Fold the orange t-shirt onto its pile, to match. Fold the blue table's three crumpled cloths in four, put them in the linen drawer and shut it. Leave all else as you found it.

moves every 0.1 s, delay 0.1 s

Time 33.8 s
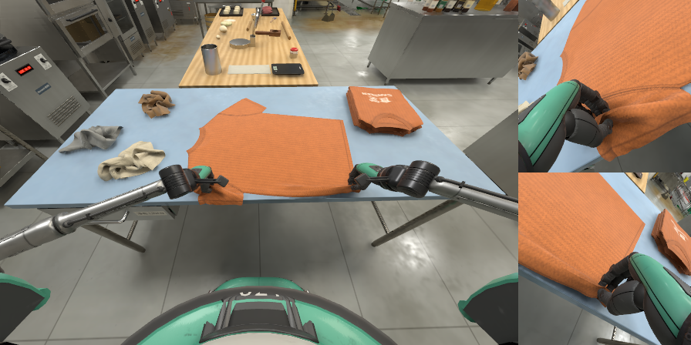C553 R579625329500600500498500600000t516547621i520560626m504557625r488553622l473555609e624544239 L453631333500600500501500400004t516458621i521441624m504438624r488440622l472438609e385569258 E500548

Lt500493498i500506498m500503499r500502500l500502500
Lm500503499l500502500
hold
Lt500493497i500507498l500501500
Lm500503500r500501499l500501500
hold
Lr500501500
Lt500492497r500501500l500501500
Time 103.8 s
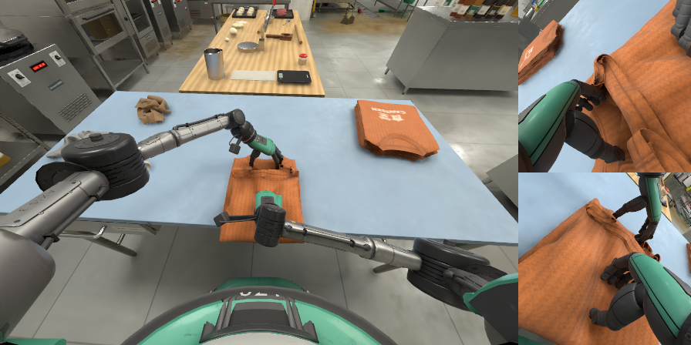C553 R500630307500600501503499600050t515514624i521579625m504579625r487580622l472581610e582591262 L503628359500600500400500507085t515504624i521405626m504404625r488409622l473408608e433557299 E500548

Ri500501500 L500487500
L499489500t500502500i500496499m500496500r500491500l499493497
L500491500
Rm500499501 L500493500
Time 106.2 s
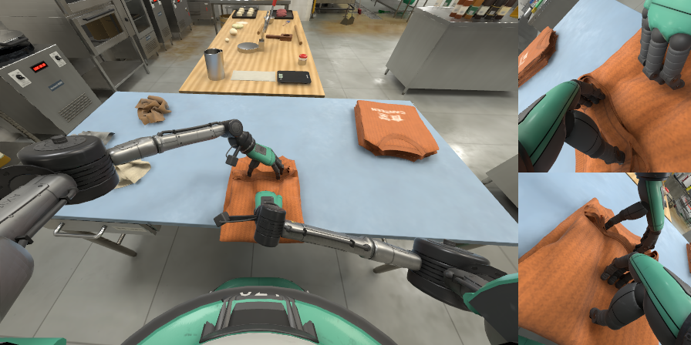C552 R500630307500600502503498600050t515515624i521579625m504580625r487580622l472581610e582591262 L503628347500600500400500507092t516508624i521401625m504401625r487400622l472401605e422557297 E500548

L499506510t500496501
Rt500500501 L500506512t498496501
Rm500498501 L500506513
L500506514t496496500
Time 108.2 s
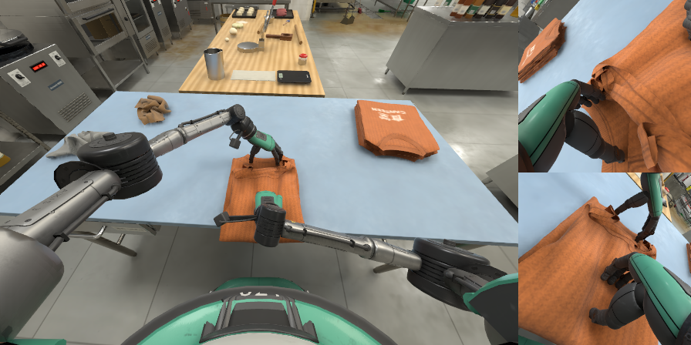C553 R500630307500600501503499600049t515514625i521579625m504579625r487580622l472581610e582591262 L503628363500600500400500507090t514506624i520402626m504401625r488400622l472401605e439558299 E500548

Rm500499501 L497484499
Rt499500499 L497483498
L497483497
Ri501500500 L496483497
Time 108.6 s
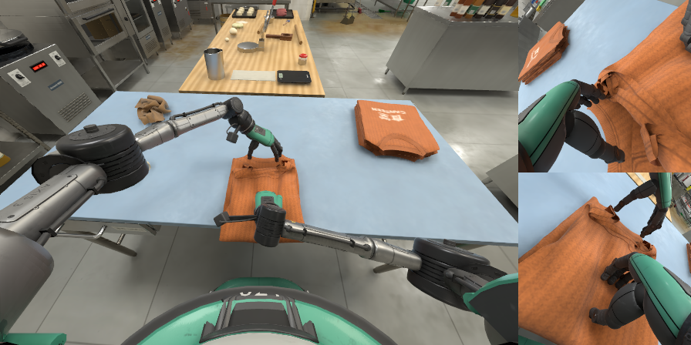C553 R500630307500600501503499600049t515515624i521579625m504579625r487580622l472581610e582591262 L502620362500600500400500507090t514506624i521401626m504401625r488400622l472401605e432553300 E500548

L497488498
Rt500500501 L499494499
Rm500499502
hold
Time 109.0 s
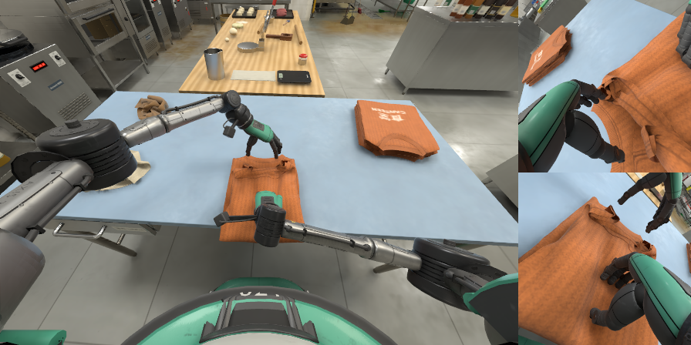C553 R500630307500600501503499600050t515514624i521579625m504579625r487580622l472581610e583591262 L501616362500600500400500507090t514506624i521401626m504401625r488400622l472401605e430552300 E500548

Ri500501501
hold
L500501500
Ri499500500 L500502501
Rm500499501
Rt500499499
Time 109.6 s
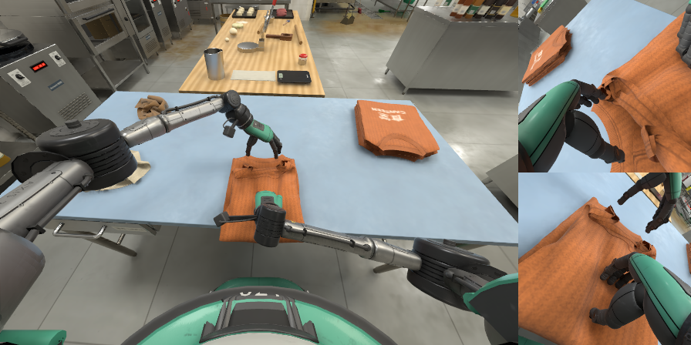C553 R500629307500600502503498600049t515515625i521579626m504579626r487580622l472581610e582591262 L501617362500600500400500507090t514506624i521401626m504401625r488400622l472401605e430552300 E500548

Rt500500499m500499500
Ri500501499
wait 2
Rt500500501
hold
Ri501500500
hold
Rm500500501
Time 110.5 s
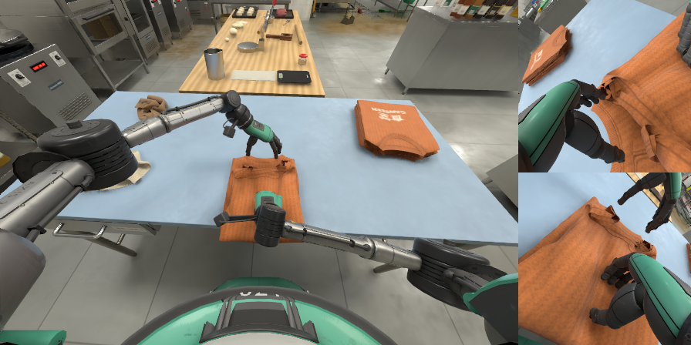C553 R500630307500600501503499600050t515515624i521579625m504579625r487580622l472581610e582591262 L501617362500600500400500507090t514506624i521401626m504401625r488400622l472401605e430552300 E500548

hold
Rt500500499
hold
Ri500500501
Rt500499500
hold
Ri499500500
Rm500499502
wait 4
Ri501500500m500500501
hold
hold
hold
Rm501500500
hold
Ri500500499
Rm500500501
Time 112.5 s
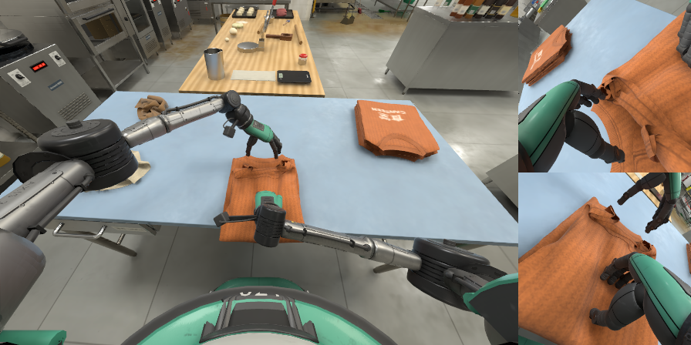C553 R500630307500600501503499600050t515515624i521579625m504579625r487580622l472581610e582591262 L501617362500600500400500507090t514506624i521401626m504401625r488400622l472401605e430552300 E500548

hold
Rt500501500
hold
Rt500501501i499500501
Rt500500501
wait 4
R500505497498501500500m500500502 L499500499500499500500
R500505495i501500500 L498499497500498500500t501499500i500499500r500501500
R500505493t500500499 L496499495500495499500i500501500m500501500l501502501
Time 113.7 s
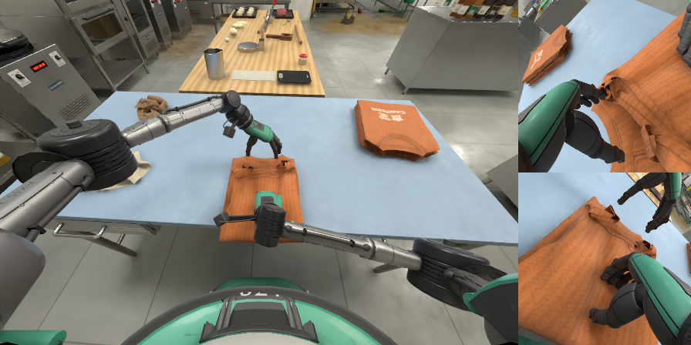C553 R500629307500600501504499600050t515515625i520579626m504580625r487580622l472581610e582591262 L500617362500600500400500506090t514506624i521401626m504401625r488400622l472401605e429552300 E500548

R500506492498501500500m500498501 L495499492499493499500m500502500l500501501
R500506493 L492500490499491499500t500495501r500501500e476496495
R500506493498501500500m500497500 L491499488500490499500t500499500i500501500m500502500r500502500
R500505495i500500499 L490499486499488498500t500496501m500501500
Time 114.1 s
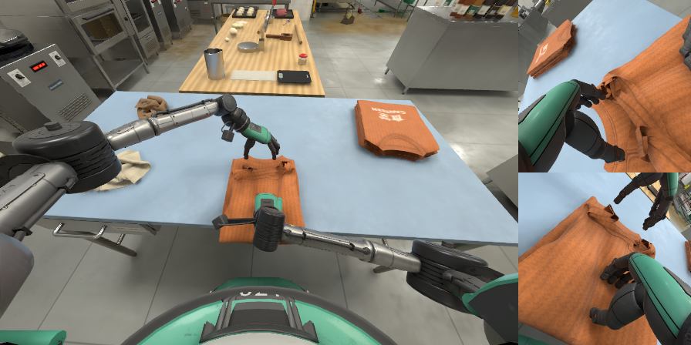C553 R500629305500600502505498600050t515515624i521579626m504581626r487580622l472581610e582591261 L499616359501600500400501497087t515504624i521402626m504402625r488401622l472402606e422551299 E500548

R500503496m500497500 L489498484499486498500t500493501i500503501m500502500r500502500l501501501
R500498497m500497501 L488498483499485498500t499500500i500499500m500501500
R500494498 L487498482499485498500t500497500i500501500m500502500r500503500l500502501
R501491499500500502500m500497500 L487498481499484498500t500503499i500499499r500501500l500499500
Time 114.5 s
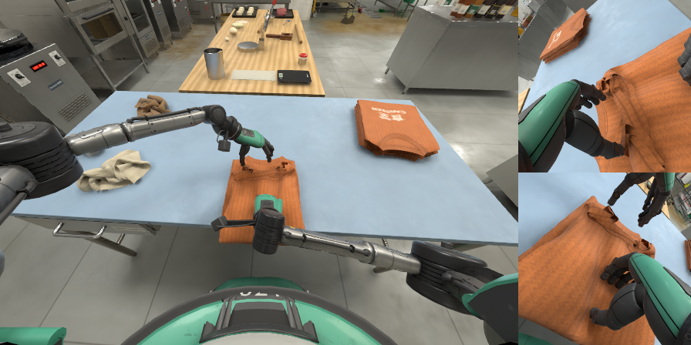C553 R500628304500600501506499600050t515515624i521579625m504579626r487580622l472581610e582592261 L493616351504600499403504475081t515499625i521403626m504404625r488403622l472403606e406548292 E500548

R503490500502500503500i500500501 L487498480499483498500t500500499i500502499m500503500r500503500l500502501
R506490502503500503500m500500499 L487498480499483498500i500503499e477487486
R509491503504500504500m500502499 L486499480498484498500t500495500i500502500r500505500l500504502e478487485
R512491505504499504500m500502500 L487499481498484498500t500487501i500505501m500505500r500501500l500501501
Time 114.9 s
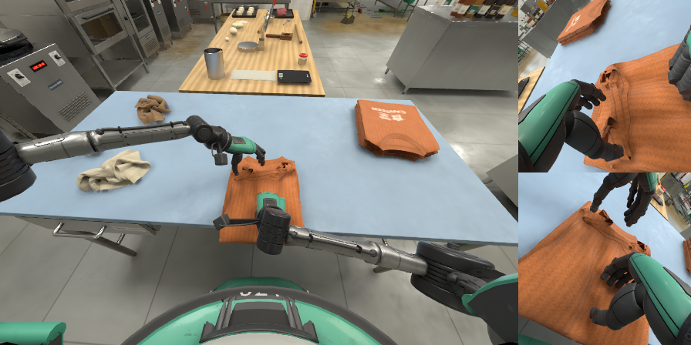C553 R502624304497600504506496600049t515515624i521580626m504577625r487580622l472581610e586590259 L488615343507600500413506452078t515499624i521406625m504407625r488407622l472405607e395543286 E500548

R516491506504499504500 L488499481498484498500t500499500i500503500m500502500r500501500l500501500
R519491506504500504500e524486495 L488499482499485498500
R520492507504500504500 L489498483499485498500t500505499i500501500m499500500r500501500l499500500
R521493508504499503500 L490498485499487499500m500501500l500498499
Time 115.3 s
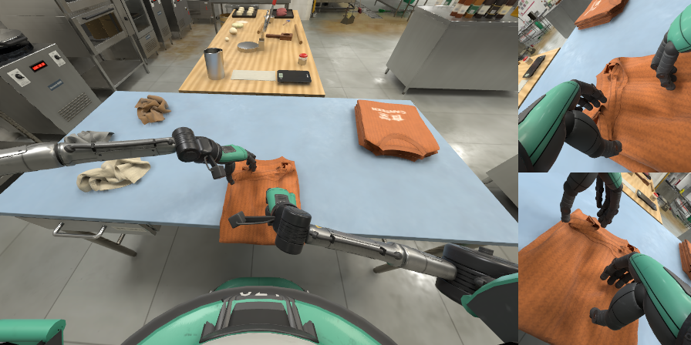C553 R508621307491599510505491599049t515515624i521579626m504579626r487580622l472581610e596584257 L482614336510599501426508433072t515496624i521410625m504409625r488408622l473410609e388544279 E500548

R522493508504499503500 L491499487499488499500t500499500m500501500r500502500l500498499
R523494508504500503500 L492499490499490499500t500499500
R522495508503500503500 L494499491499492499500
R521495508503500503500 L496500494500495500500l499497499
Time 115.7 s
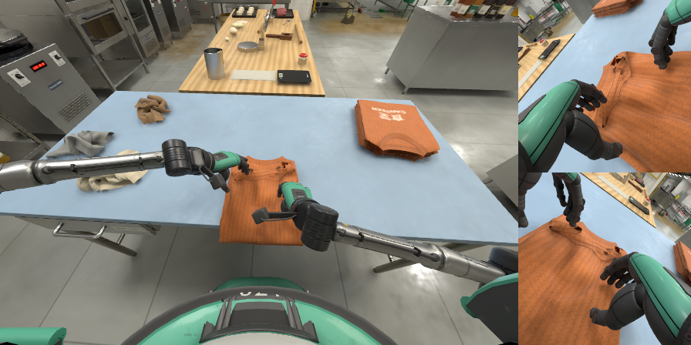C553 R518618310486598515505485599049t515515624i521579626m504579626r487580622l472581610e606577252 L478614331512599502438509422071t515496624i521410626m504410625r488410622l474412609e384545273 E500548

R519495507502499502500 L497500496500497500500
R512497505501500501500
hold
hold
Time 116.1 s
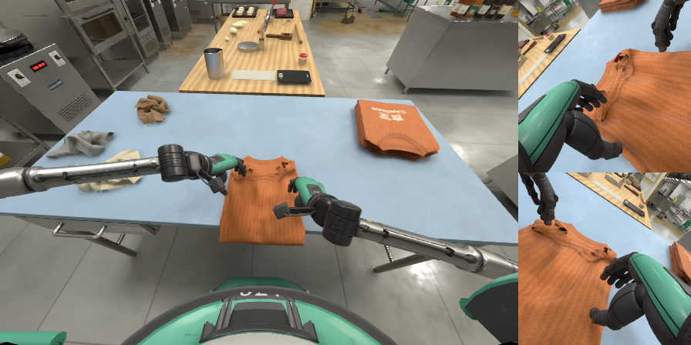C553 R524616313484597517505483598049t515515624i521579626m504579626r487580622l472581610e611572249 L477614329512599502441509419071t515496624i521410626m504410625r488410622l473411609e383546272 E500548

hold
hold
B499500500
B492501498
B479504495
